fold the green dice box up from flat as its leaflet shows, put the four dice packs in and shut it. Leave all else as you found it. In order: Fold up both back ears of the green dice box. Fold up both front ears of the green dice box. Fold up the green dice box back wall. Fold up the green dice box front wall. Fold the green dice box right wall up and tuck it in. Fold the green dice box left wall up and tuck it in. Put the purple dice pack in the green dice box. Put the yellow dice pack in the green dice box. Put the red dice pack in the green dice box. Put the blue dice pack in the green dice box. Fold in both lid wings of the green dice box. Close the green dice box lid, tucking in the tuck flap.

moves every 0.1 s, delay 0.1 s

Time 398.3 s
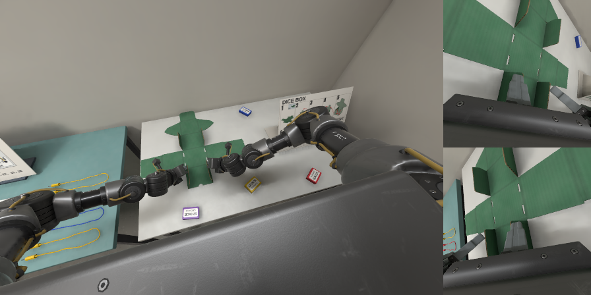C557 R483671343450574544586545523000e575590335 L450671334522574564586455523000e374600268

R493490536505501483540 L495493507489502514540
R486494544504501484532e458490508 L498497510489502514500
R483498548503501486500e456490506 L499504514489501514500
R482502548502500489500e458491504 L499513517489501514500
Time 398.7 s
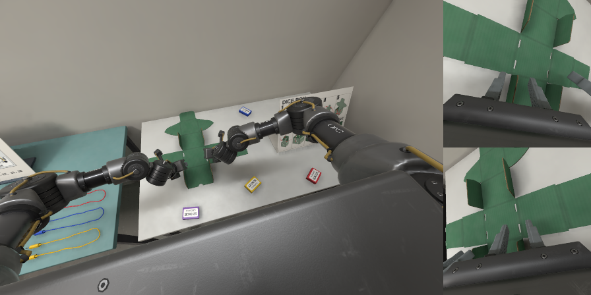C557 R482667357468580550594522526042e563585340 L447669336508585552594476525050e380595279

R482504548501500491500e459493501 L498524521489501513500
R482504548501500492500e457493498 L498531524490500511500
R482505549501500492500e453495494 L498523517493500507500
R483505546501500492500e451497490
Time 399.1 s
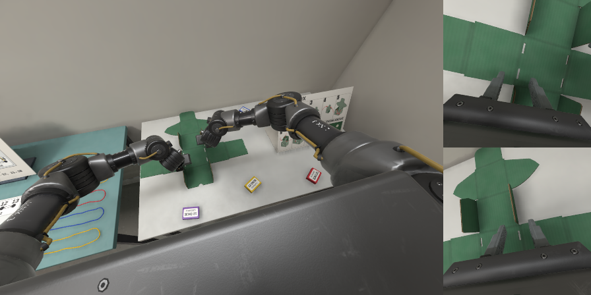C557 R474669377479583552596508526045e546581340 L446678344492592538597497526050e397595291

R488502528
R495499508501500498500
R500499500
hold
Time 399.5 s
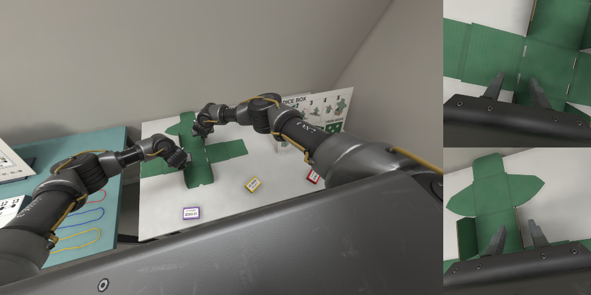C557 R470670390486584553597500526045e533580337 L447680346490593536597500526050e401595292

hold
hold
hold
L499501500
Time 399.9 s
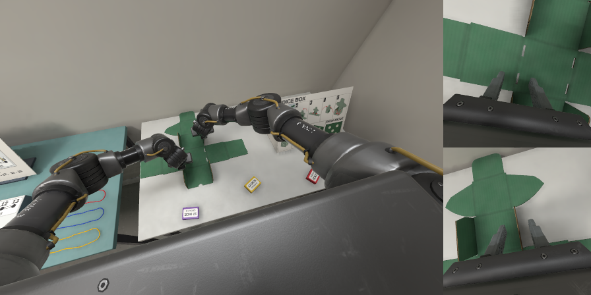C557 R469670390486584553597500526045e532580337 L446680346490593536597500526050e400595292

R499500500
R500500500
R500500500
hold
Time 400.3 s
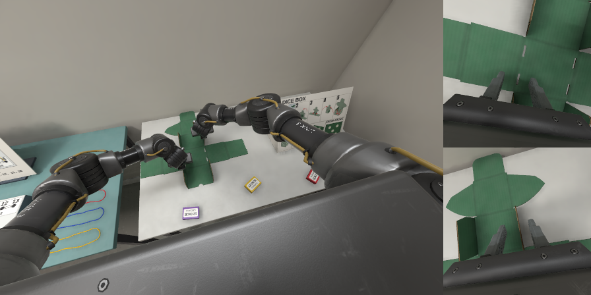C557 R469670390486584553597500526045e532581337 L446680346490593536597500526050e400595292

hold
R497511508 L498508502
R495522516 L496515504
R495522515 L497512504
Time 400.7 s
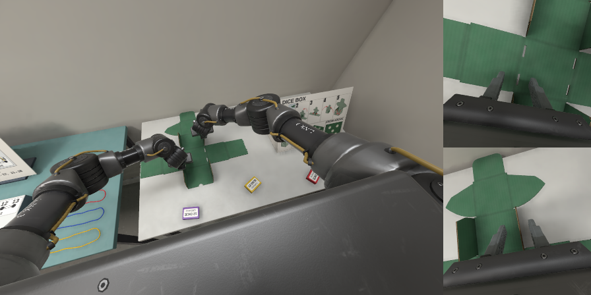C557 R468672392486584553597500526045e530582336 L446681347490593536597500526050e400596292

R496514510500500500500 L498505502
R498510508
R496508508 L500503499
R489502512502500502500e475510479
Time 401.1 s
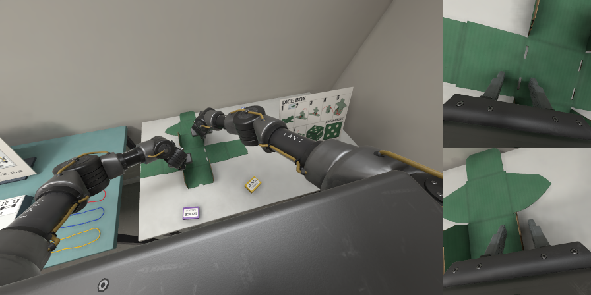C557 R467679396486584552597500526045e521587329 L445684348490593536597500526050e401596292

R496507507501500501460e477512479 L500504499
R506511502499501499460e486508485 L500505499
R505507499499500499460 L500506499
R502503500500500499460
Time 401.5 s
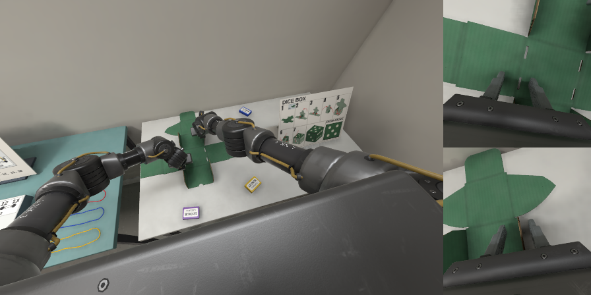C557 R466681399485584553597501526043e512591321 L445684348490592537597500526050e401597292

R500501502500500500472
hold
R499501501500500500500
hold
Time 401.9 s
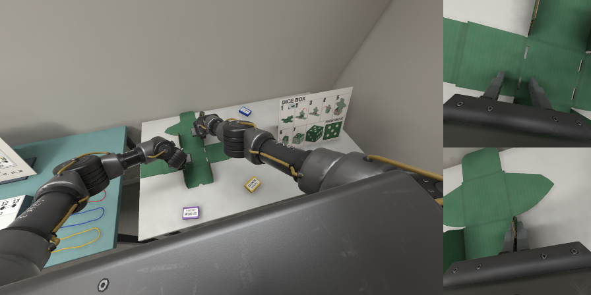C557 R466682399486584553597501526003e511591321 L445684348490592537597500526050e400597292

hold
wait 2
R497490499499500500506
R500484494497500499500
R503480489495500499500
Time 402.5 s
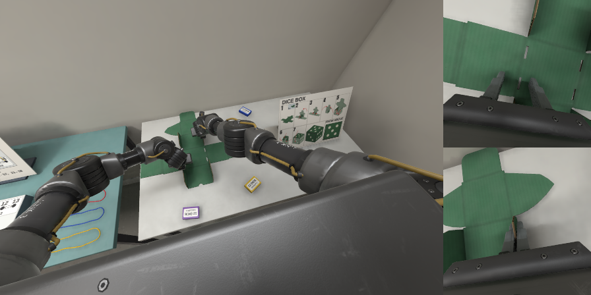C557 R466681399486584553597500525003e514591323 L445684348490592537597500526050e400597292

R504480486494500500506 L500507500
R504478483494500500500e526485520
R503480479494500499500
R503483477494499499500
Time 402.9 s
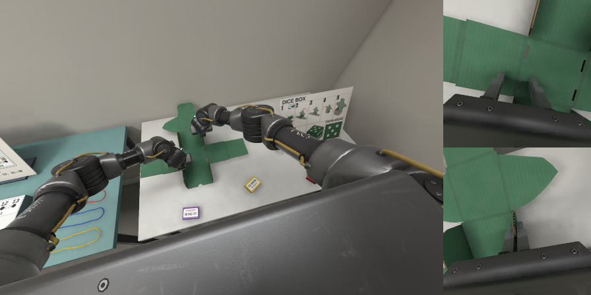C557 R468672394487586549597500525003e527585333 L445684348491593537597499525050e400596292

R504486476494499499500
R505490475494500499500
R505493474494500499500
R505496473494500500500
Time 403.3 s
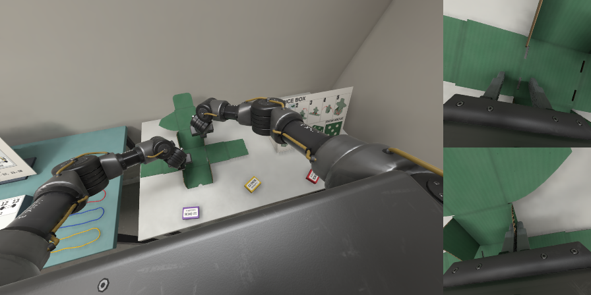C557 R470666385489589544597499525003e535583337 L445684348491593537597499526050e400596292

R505499473495500500500
R505503473495500499500e507503500
R504506472494500499500
R502506479
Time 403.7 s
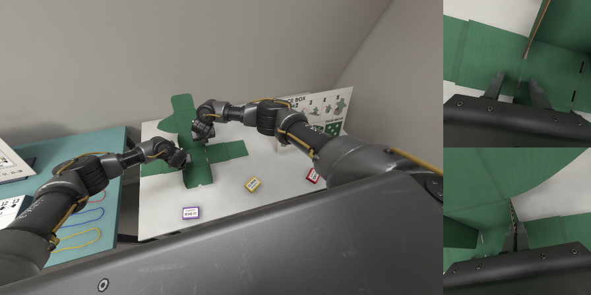C557 R473666374491592539597499525003e539585338 L445684348491593537597500525050e400597292

R500504489497499500500
hold
hold
R498501499498499501490
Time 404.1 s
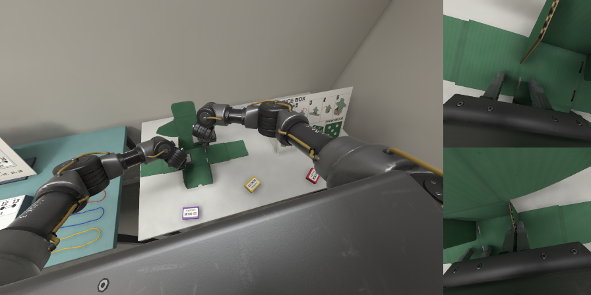C557 R474667369491593536597499525003e540586337 L445684348491593537597500526050e400597292

hold
R498501498500500500500
R498503496505500501500
R499504493509500502500 L498502499500500500505
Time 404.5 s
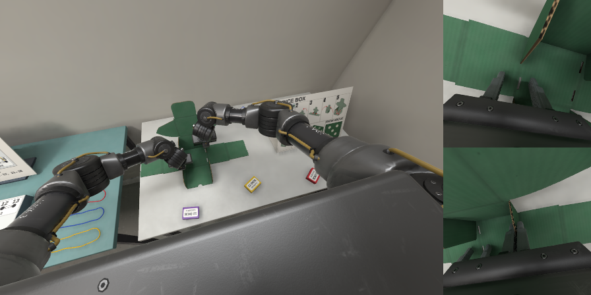C557 R475667369491593536597500525003e540586337 L445684348491593537597500526050e400597292

R501504492511499503500 L498484495501502498500e485492499
R501504493512500503500 L499464490503503494500e470486495
R502505496 L499457479506502489500e457488483
R501506497 L501465465507500486500e451496469
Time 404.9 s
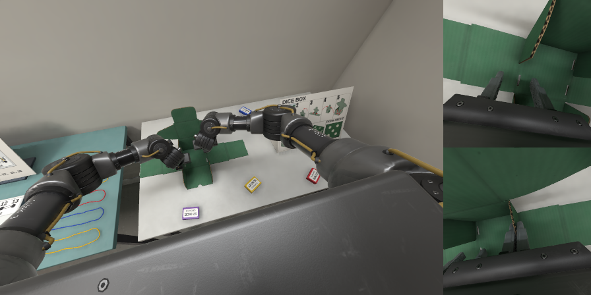C557 R475668366488586549597500525003e545590335 L445677345495592538597496523055e394593290

R500505499501500500500 L505481454507499486500e457507461
L510494449507499488500e466515457
L513502446507499489500e471519453
L513503449506499491500
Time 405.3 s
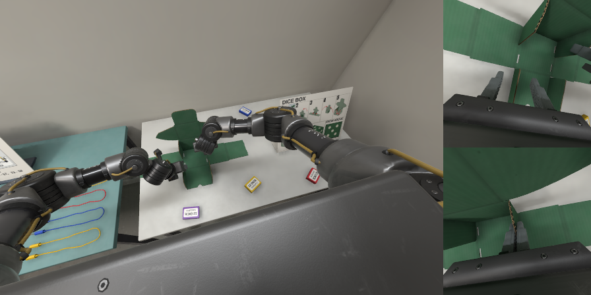C557 R475669366487584552597500525003e546591336 L447668329512587548594475522055e378596277

L508502466504500494500
L502500487
hold
hold
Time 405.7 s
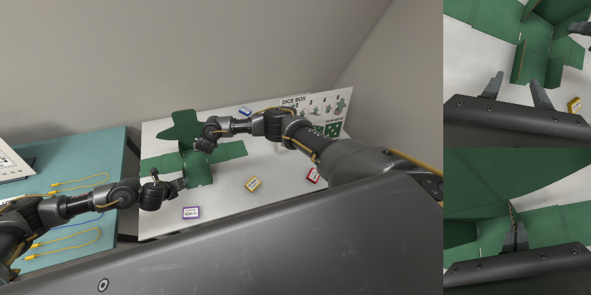C557 R475669366487584552597500525003e546591336 L451668314519583553592466521055e371601264

hold
hold
L502510506500499500500
L504520512
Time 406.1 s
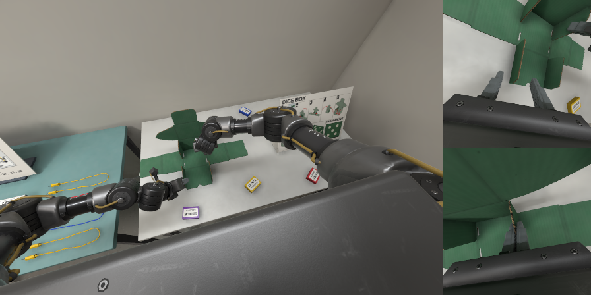C557 R475668366487584552597500525003e546591336 L451668314519583553592466521055e370600263

L506525515
L505523514500500500460e512507505
L501515508500500500460
L496507502500500500460
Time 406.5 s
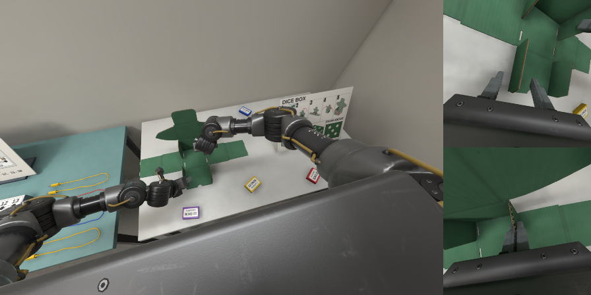C557 R475669365487584552597500525003e546591336 L453678319518583553591466522055e375605264

L494503499500500500460
L495502499500500500468
L497501500
hold
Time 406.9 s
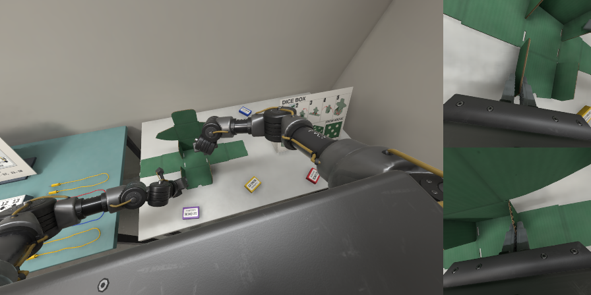C557 R475669366487584552597500525003e546591336 L451680320518583553592466522005e375605263

R501505500
hold
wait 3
L502496503493500500500e504491517
L502491505486501500500e510484532
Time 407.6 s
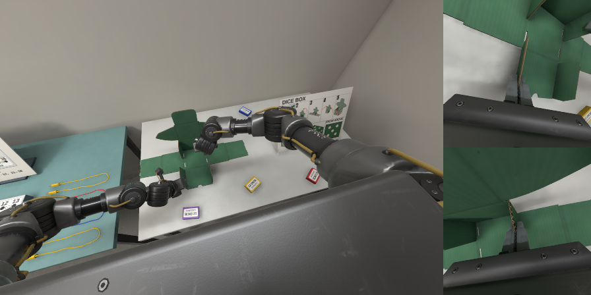C557 R475669366487584552597500525003e546591336 L451680319518583553592466522002e375605263

L501489507482501500500
L500489508483501500500
L500490509483501501500
L500490509483502501500
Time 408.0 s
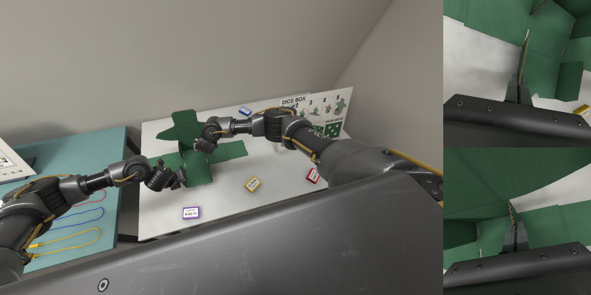C557 R475669366487584552597500524003e546591336 L450676321518593531592473529002e380598277

L499490509483502500500
L499491510483502500500e519478529
L499492511483502500500e522477529
L499492511483502500500e526477529
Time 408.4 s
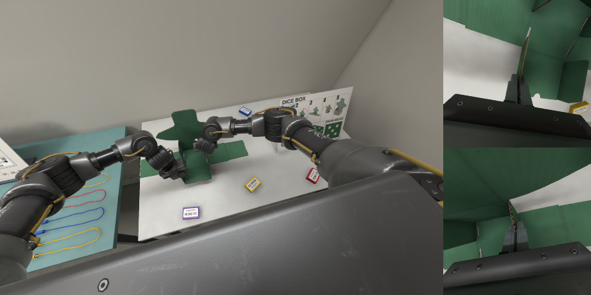C557 R475669366487584553597500524003e546591336 L450672324517598505593482531002e388590290

L499494511483502500500e529477527
L499494511485502500533e533479527
L499496509491501500500e522486516
hold
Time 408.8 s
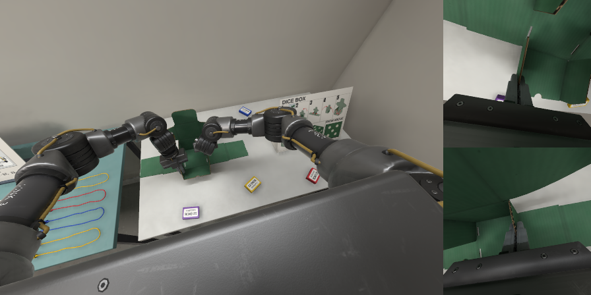C557 R475669366487584553597500524003e546591336 L450669328517596479594490531006e400580302

L499501501500500501500
hold
hold
L500498500501501500500
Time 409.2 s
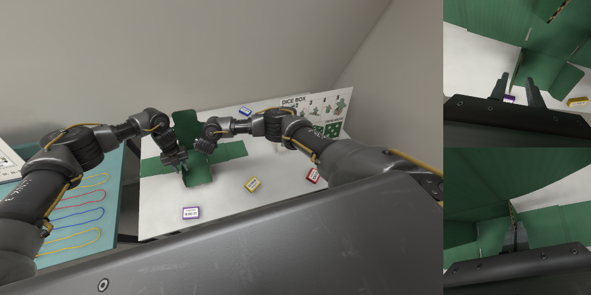C557 R475669366487584553597500524003e546591336 L450668329516596476595492531035e403579303

L500488496503503500500e489488501
L500478493505506501500e484476503
L500481493507510502500e487474504
L501490495509513502540
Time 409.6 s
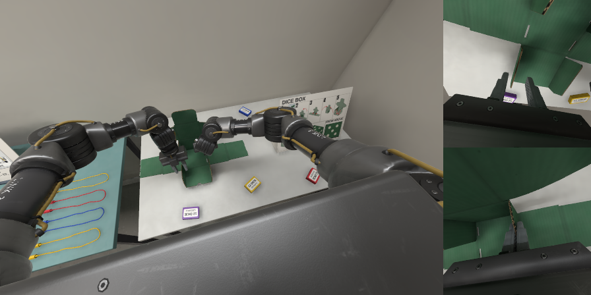C557 R475669366487584553597500524003e546591336 L450664327515597480596491527035e399574303

L502496497510515502540
L503497498510515503540
L503498499510514503540
L503499499510514502538
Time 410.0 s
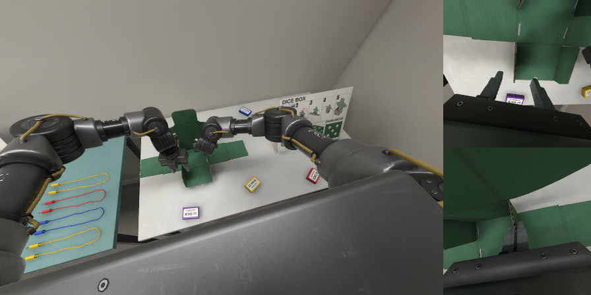C557 R475669366487584553597500524003e546591336 L451660325508599491600492505064e397569304

L502500499510515502500
L501500499510515503500
L502500499510514503500
L503500500510514503500
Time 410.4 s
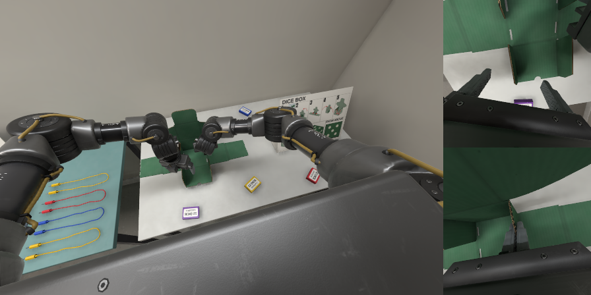C557 R475669366487584553597500524003e546591336 L452660325504600505599497483102e396568304

L502501500510515502500e499497500
L502500500511515502500
L502500499511514503500
L502501499510514503500
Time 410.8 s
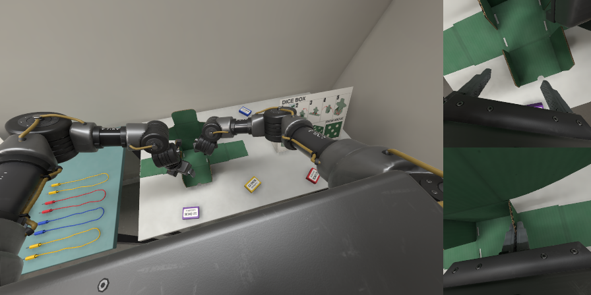C557 R475669366487584553597500524003e546591336 L453660324503598520593505463102e395567304

L502501499510515502500
L502501499510514502500
L502501499511514502500
L503501500511515503500
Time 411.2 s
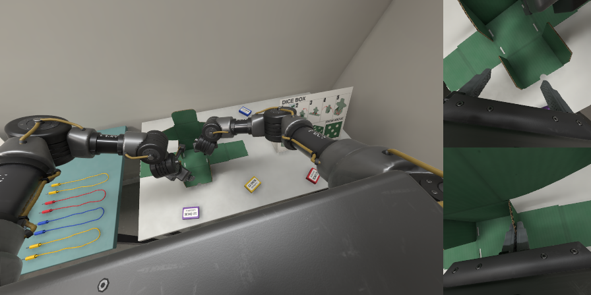C557 R475669366487584553597500524003e546591336 L454660323505594533583515446102e394569302

L502501499511515503500
L502501500510514502500
L502501499510515502500e484506489
L502501499511515502500
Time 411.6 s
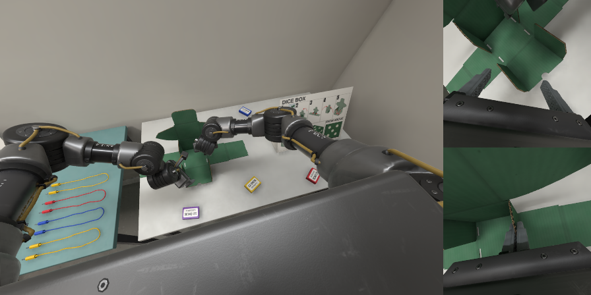C557 R475669366487584553597500524003e546591336 L455660323510588546568528433102e389572299

L503500499511515502500
L502500500510513502500
L501500500506508501500
L500500500
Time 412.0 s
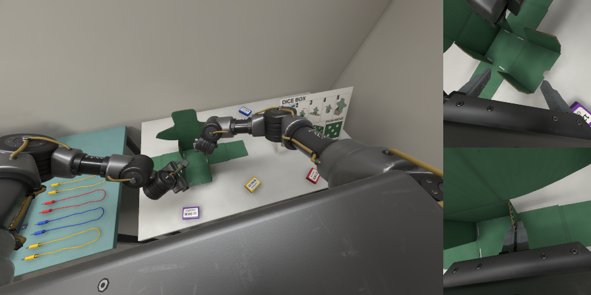C557 R475669366487584553597500524003e546591336 L456660323517581556552541425102e382575293

hold
hold
hold
L501517496502501501500
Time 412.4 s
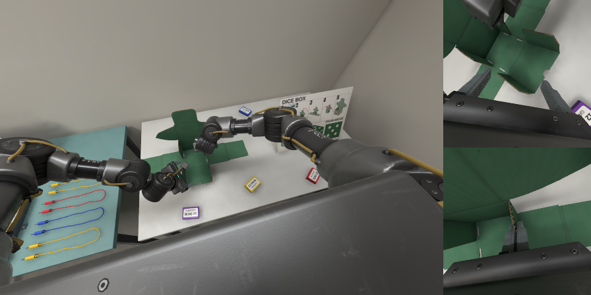C557 R475669366487584553597500524003e546591336 L456660322519580557550542424102e381576292

L502533491504501503500e501537481
L501538489505500503500e502545475
L500531492505500503500e503539476
L498520496e502525483
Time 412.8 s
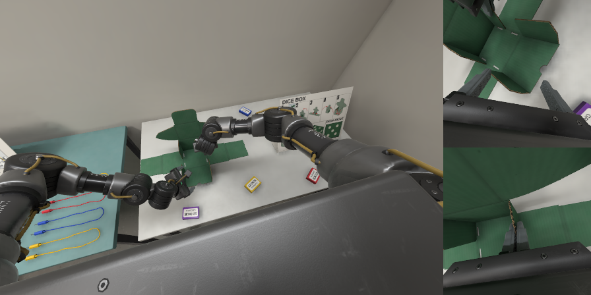C557 R475669365487584553597500524003e546591336 L457671319517578560548547426102e381588286

L498510502502500501500e501513490
L497505513
L496503520
L495495519499500499500
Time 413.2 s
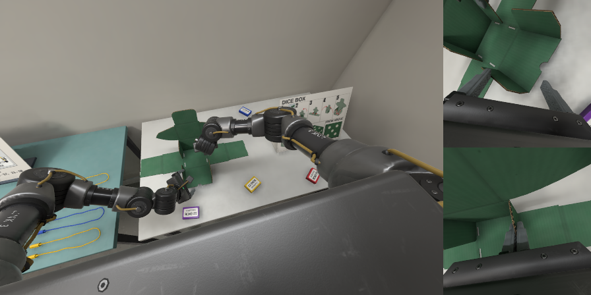C557 R475669366487584553597500524003e546591336 L456676320515576563547551428102e382595282

L496485515498500499500
L496475518499499499500
L495471522498499499500e493481508
L497473524495499498500e499478515
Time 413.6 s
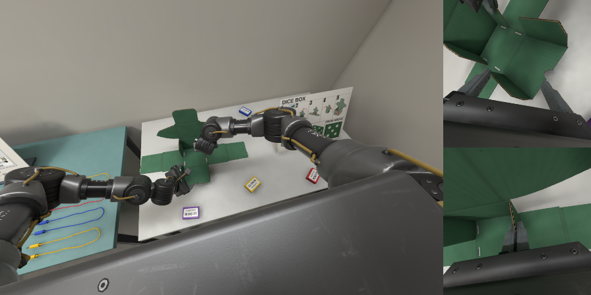C557 R475669366488584553597500523003e545591336 L455671326516577562548549427102e379591282

L496477527492498499500
L494483529488497500500
L493487529485496501500
L494493525486496501500
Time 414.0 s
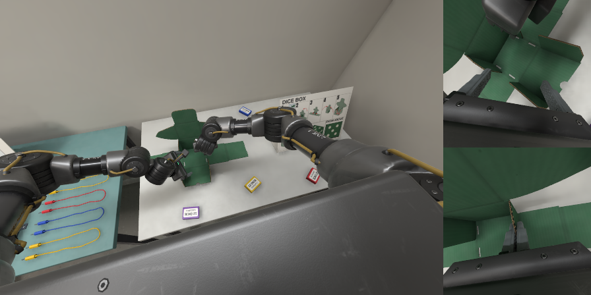C557 R475669366487584553597500524003e546591336 L453661337516583554550540423102e380582289

L496498519487497501500
L496500516488498501500
L497499516490499501500
L498500510493499501500
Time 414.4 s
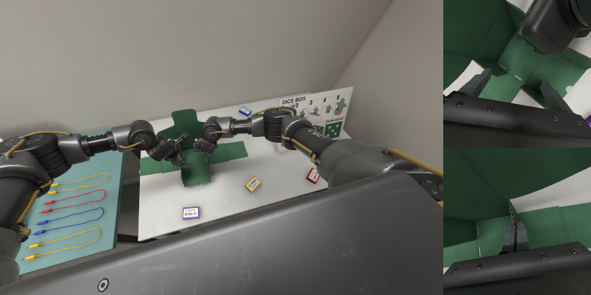C557 R475669366487584553597500524003e546591336 L451659346513592537553525419102e387575297

hold
L500500501500500500500
R501505499499499499500
hold
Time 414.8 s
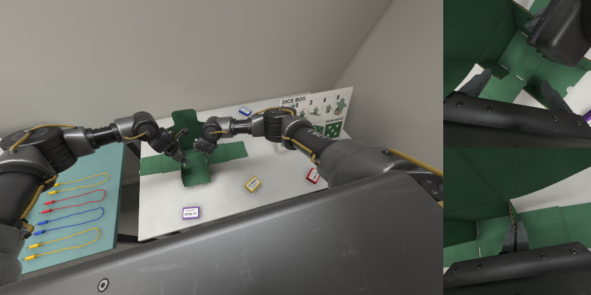C557 R475669366487584553597500524003e546591336 L450659348512594532554521418102e390574299

hold
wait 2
L501500500
hold
L501500501
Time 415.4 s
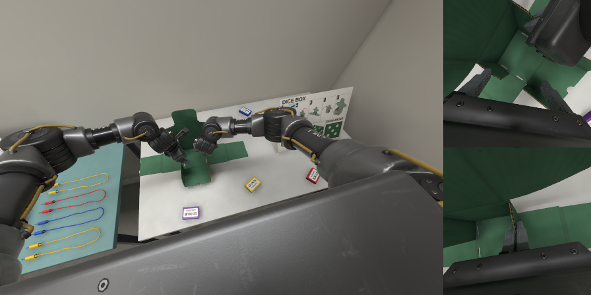C557 R475669366487584553597499524003e546591336 L450659348512594532554521418102e390574299

hold
hold
hold
L501501482505502499500e486504490
L502501464511504498500e473510479
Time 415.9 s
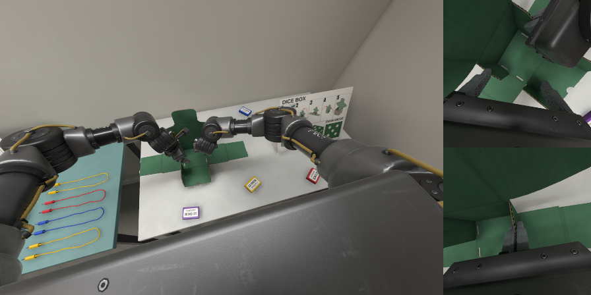C557 R475669365487584553597499524003e546591336 L451658348512594533553522418102e390574299

L501502454514504498500e469516472
L501502456514504497500
L502504460513504498500
L502507464512504499500
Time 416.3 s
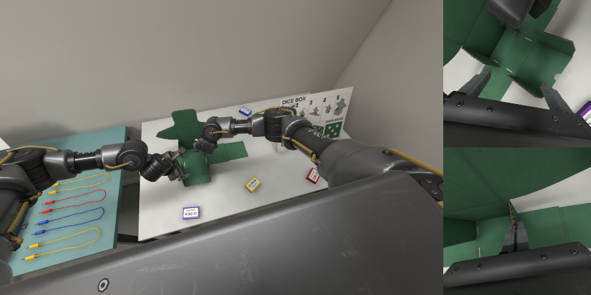C557 R475669366487584553597499524003e546591336 L452659330518585549549536421102e379580289

L501516473510503500500
L499527482508501501500e492530468
L497537489507500503500e503530476
L496540492507500504500e510529483
